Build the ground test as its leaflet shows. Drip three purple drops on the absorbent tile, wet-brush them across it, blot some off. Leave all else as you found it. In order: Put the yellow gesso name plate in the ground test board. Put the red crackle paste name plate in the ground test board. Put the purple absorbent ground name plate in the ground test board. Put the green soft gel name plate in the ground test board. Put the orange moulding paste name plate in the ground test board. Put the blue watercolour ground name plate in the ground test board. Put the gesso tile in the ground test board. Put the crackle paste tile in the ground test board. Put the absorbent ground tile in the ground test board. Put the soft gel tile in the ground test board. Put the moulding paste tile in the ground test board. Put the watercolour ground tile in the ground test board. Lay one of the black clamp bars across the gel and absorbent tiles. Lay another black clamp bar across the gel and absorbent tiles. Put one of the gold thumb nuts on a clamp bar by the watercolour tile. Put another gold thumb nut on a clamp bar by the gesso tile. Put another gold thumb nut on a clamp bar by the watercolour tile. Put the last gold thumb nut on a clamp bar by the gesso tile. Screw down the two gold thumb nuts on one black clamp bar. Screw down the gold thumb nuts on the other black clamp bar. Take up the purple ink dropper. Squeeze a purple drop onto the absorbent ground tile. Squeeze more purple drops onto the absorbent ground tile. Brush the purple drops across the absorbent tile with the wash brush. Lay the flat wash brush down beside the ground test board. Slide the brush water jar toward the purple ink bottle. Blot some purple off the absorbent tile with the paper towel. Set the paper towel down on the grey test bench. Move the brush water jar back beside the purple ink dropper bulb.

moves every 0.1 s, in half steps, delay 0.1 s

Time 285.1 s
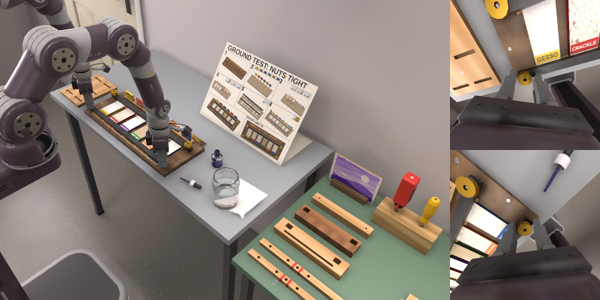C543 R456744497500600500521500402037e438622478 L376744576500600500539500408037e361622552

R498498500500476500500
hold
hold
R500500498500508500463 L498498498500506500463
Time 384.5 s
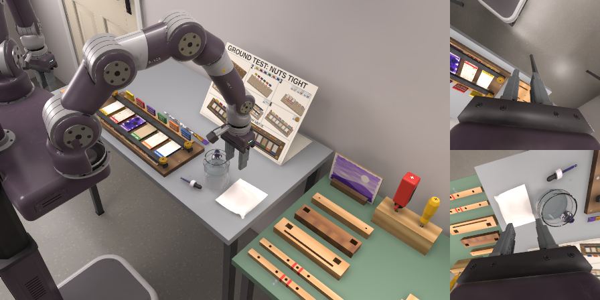C543 R518723471500600501429499570044e483609452 L349713559501600500406501534026e350590536

R511598485
R503578494500498498500
R500556496500498498497
R500532498500498498497
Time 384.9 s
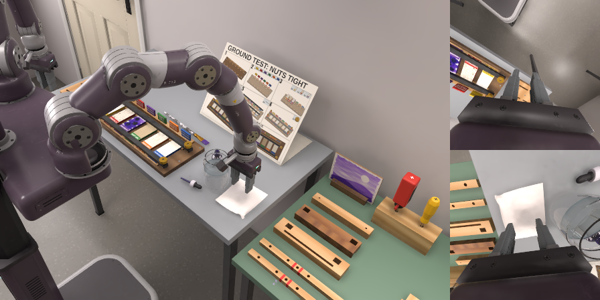C543 R522744467499600500423500564044e490626452 L349713559501600500406501534026e350590536

hold
hold
hold
hold
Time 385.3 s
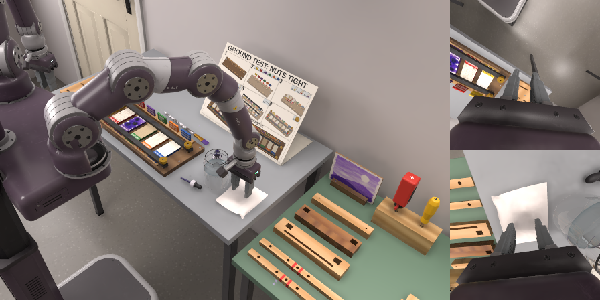C543 R522748467500600500423500564041e490630453 L349713559501600500406501534026e350590536

hold
hold
R498500498
R498504498
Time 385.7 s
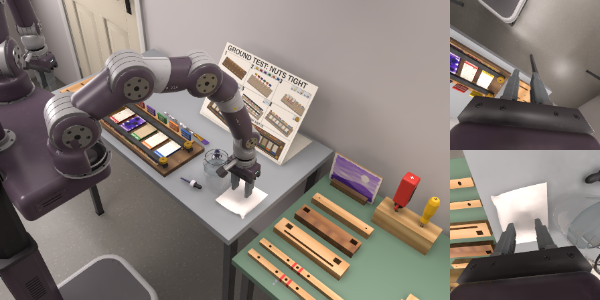C543 R522748467500600500423500564041e490630453 L349713559501600500406501534026e350590536

R498508498
R500510500
R500510500502502498500
R500510498
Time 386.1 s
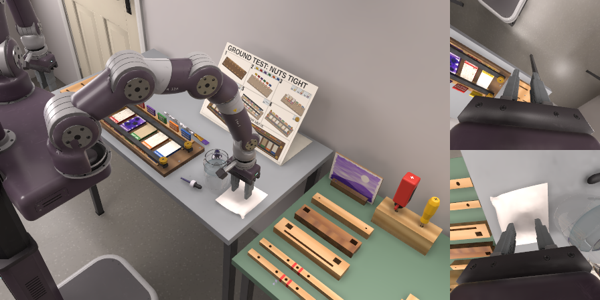C543 R522750467500600500423500564041e490631453 L349713559501600500406501534026e350590536

R498510498
R498510498500500500500
R498510498
R500510498
